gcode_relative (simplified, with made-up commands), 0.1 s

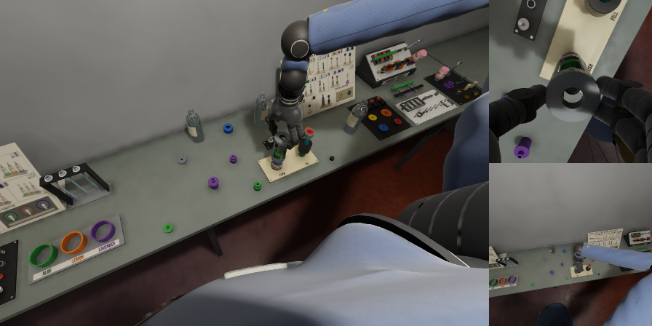R 591 -358 213, 0 -1 -100, -92 -40 0, 48, tips 0 -35 176, 15 36 178, -15 35 178. Base. Head -21 57. Camera 122 -34 889, 51 -19 -84, -36 -93 0

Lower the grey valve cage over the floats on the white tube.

G91 G1 X-0.1 Y0.2 Z-2.7 A0.0 B0.0 C0.0 S33.1
